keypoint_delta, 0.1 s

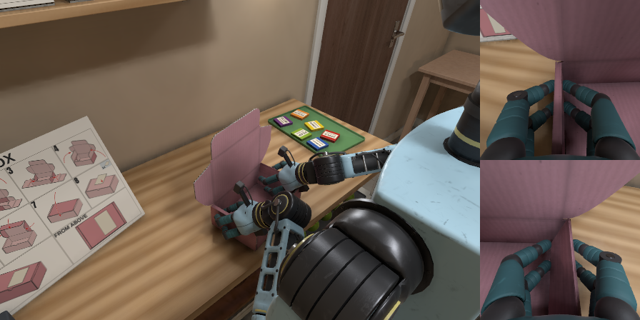R 93 624 711, -59 61 53, 61 -8 78, 26, tips 19 -20 131, 19 22 131, -19 22 132, -19 -22 132. L -36 620 543, -65 63 43, 60 9 79, 3, tips 19 9 129, 19 -10 130, -19 -8 128, -19 11 128. Base. Camera 659, 0 61 79, 100 -1 0

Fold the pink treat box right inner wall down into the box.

R504496507498500498492504491t500501500i500499500m500499500r500507499 L501508499493494498499494505t500479488i500532478m500527481r500473483 B500500500
